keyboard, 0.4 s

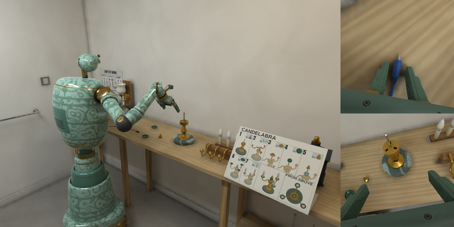R -2 420 1400, 39 77 50, 78 1 -62, 110. L -386 710 2007, 58 81 -6, -10 0 -100, 30. Base. Camera 726, 0 31 95, 100 1 0

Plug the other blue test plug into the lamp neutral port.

L> d1 f1 x30
